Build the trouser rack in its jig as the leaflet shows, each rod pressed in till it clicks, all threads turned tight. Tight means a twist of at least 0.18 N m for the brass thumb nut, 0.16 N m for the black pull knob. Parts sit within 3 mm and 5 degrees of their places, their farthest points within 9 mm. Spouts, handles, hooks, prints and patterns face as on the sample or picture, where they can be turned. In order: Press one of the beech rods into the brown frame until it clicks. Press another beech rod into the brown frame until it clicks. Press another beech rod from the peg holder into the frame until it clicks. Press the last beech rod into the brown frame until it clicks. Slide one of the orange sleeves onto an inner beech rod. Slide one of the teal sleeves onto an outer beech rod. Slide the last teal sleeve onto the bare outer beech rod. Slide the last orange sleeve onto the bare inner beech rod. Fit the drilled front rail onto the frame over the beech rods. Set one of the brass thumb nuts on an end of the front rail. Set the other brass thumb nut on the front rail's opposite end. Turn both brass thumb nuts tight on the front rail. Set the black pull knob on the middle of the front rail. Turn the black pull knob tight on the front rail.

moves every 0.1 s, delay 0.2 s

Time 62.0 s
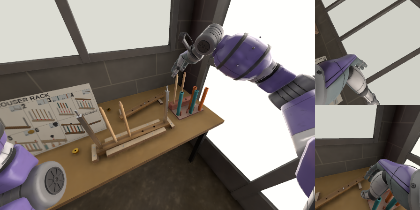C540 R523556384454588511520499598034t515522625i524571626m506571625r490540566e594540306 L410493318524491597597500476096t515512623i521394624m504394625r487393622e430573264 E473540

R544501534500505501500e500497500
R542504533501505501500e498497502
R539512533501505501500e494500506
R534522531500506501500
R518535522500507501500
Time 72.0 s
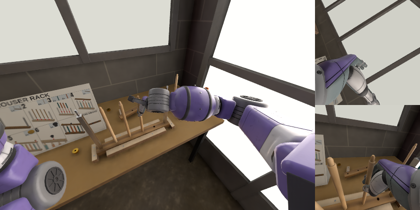C540 R476594345457590505506498600003t516537623i525552624m508558625r490543556e571561314 L410493318524491597597500476096t515512623i521394624m504394625r487393622e430573264 E473540

R500511501
Rt502528487i496490495m497484493
hold
R500506501
R501502501
R501501501
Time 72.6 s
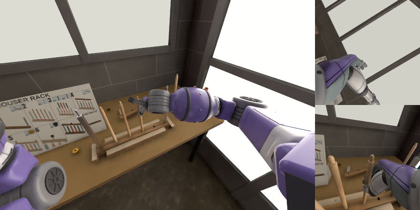C540 R476594345456590505505498600004t517537623i524553624m508558625r490543556e571561315 L410493318524491597597500476096t515512623i521394624m504394625r487393622e430573264 E473540

hold
hold
R500500500500500500500
hold
hold
hold
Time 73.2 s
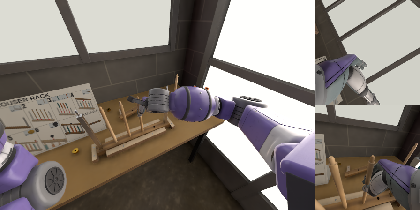C540 R476594345457590504505498600004t516537623i524553624m508558625r490543556e570561314 L410493318524491597597500476096t515512623i521394624m504394625r487393622e430573264 E473540

Rt502524490i497491496m497486494
R501501501t501510497i499496499m499494498
Rt500499500i500501500m501500500
R501502502m501501500
Rt500499500i500502500m501502500
Rt500499500i500502500m501502500
Rt500497500i500505500m501505500
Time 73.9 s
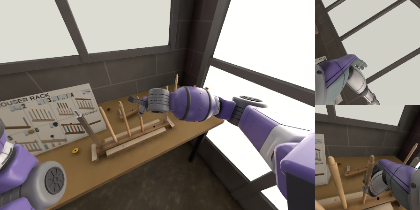C540 R476594345457590504505498600008t516534624i524555624m508559625r490543556e571561314 L410493318524491597597500476096t515512623i521394624m504394625r487393622e430573264 E473540

Rt499490500i501513500m500509500r500498504
Rt499486500i500514501m499510500r500497507
Rt499491500i499510501m498506500
Rt500497500r500499505
Rt500501500r500500503
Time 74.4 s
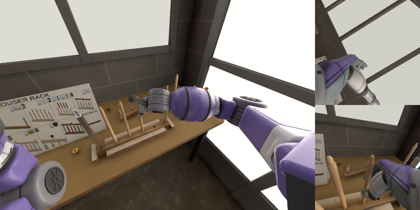C540 R476594345457590504505498600032t515523624i525569625m508570625r490541561e571561314 L410493318524491597597500476096t515512623i521394624m504394625r487393622e430573264 E473540

hold
Rr500500501
Rr500500501
R506496499
R513491499
R519481499
R522470500500501500500
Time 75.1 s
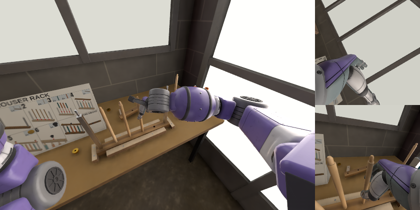C540 R477594345457590504505498600034t515522624i524571625m507571625r490540566e572561314 L410493318524491597597500476096t515512623i521394624m504394625r487393622e430573264 E473540

R523458503500502500500
R522451507500503501500e515474500
R522451512499503501500e514473500
R525451517499504501500
R530457523500505501500
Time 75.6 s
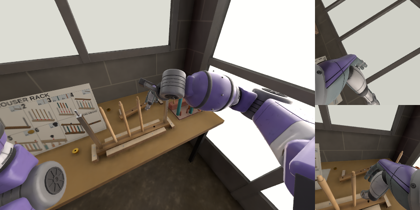C540 R488577346456590505508498600034t515522624i524571625m507571625r490540566e580552313 L410493318524491597597500476096t515512623i521394624m504394625r487393622e430573264 E473540

R533464529500505501500
R536473533500505501500
R538479537500505501500
R539487539500505501500
R539491541501504501500e512492491
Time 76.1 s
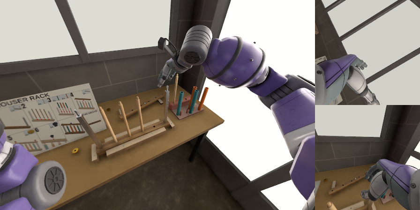C540 R504556359455589508516499599034t515522624i524571625m507571625r490540566e589542310 L410492318524491597597500476096t515512623i521394624m504394625r487393622e430573264 E473540

R539495541501504501500e509494493
R540496542500505501500e505497496
R539503542500505501500e502498499
R537510542501506501500
R531524539501506501500
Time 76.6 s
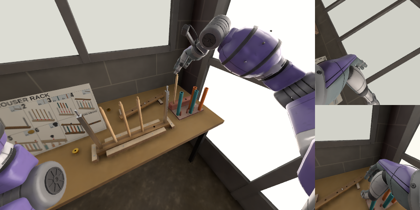C540 R526551383454588512525500597034t515522624i524571625m507571625r490540566e594539306 L410493318524491597597500476096t515512623i521394624m504394625r487393622e430573264 E473540

R523536533501506501500
R513548524501506501500
R503553515500506501500
R496552508500505500500
R494545504501504500500
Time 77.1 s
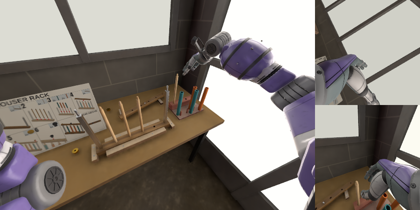C540 R538564399454587517533500594034t515522624i524571625m507571625r490540566e593542306 L410492318524491597597500476096t515512623i521394624m504394625r487393622e430572264 E473540

R495534502
R496524501500502501500
R498512500
hold
hold
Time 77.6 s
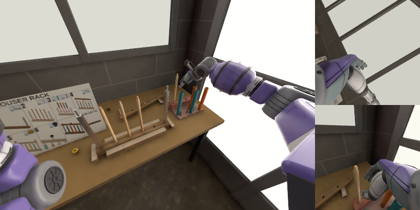C540 R536586401454586520539500592034t515522624i524571625m507571625r490540566e591549306 L410492318524491597597500476096t515512623i521394624m504394625r487393622e430573264 E473540

hold
hold
R494506503
R489513505t500502500i500497500m500497500
R486515505t500504500i500495500m500495500
R488513504i500495500m500495500
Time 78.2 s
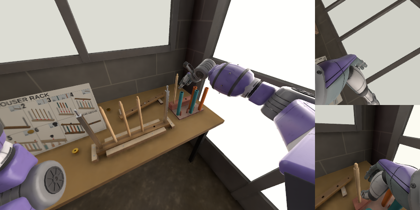C540 R535587402454586520540500592034t515522624i524571625m507571625r490540566e591550307 L410492318524491597597500476096t515512623i521394624m504394625r487393622e430573264 E473540

R490510504t500504500i500496500m500496500
R492507503t499503500
R495503502t500501500
Rt500505499i500496499m499497499r500500498
Rt500499500i500499500m500499500r500499500
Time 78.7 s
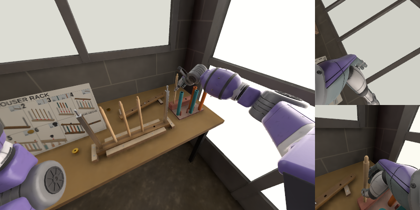C540 R529593404454587520540500592022t515528624i524565625m507565625r490540566e585554310 L410492318524491597597500476096t515512623i521394624m504394625r487393622e430573264 E473540

Rt500503499i500498499m500498499r500500499
Rt500500501i500499501m500499501r500500501
Rt500503500i500496500m500496500
Rt500503501
Rt500504500i500494500m500495500
Rt500504500m500495500
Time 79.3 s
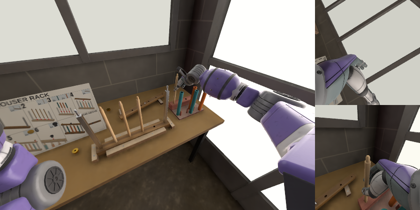C540 R529593404454586520540500592014t515531624i524560625m506560625r490540566e585554310 L410492318524491597597500476096t515512623i521394624m504394625r487393622e430573264 E473540

Ri500495500m500495500
Rt500501500i500498500m500499500
Rt500506498i499497499m500498499r500500499
Rt500509497i499497498m500497498r500500497
hold
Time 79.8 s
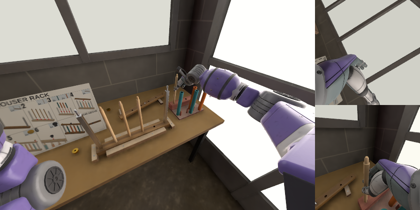C540 R529593404454586520540500592009t515532625i524556626m507557626r490540566e585554310 L410492318524491597597500476096t515512623i521394624m504394625r487393622e430573264 E473540

Rt501509498i499496499m499496498r500500497
Rm499495498r500500497
Ri499495499
Rr500501497
R500499500
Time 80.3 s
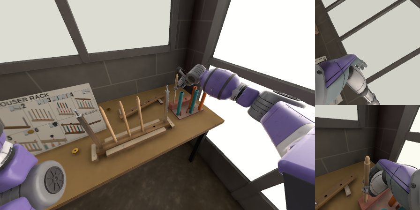C540 R529593404454586520540500592008t515534624i524556626m506557625r490540561e585554310 L410492318524491597597500476096t515512623i521394624m504394625r487393622e430573264 E473540

R501492500
R501482500r500501498e502490501
R502469500
R500460498
R489458491500501499500
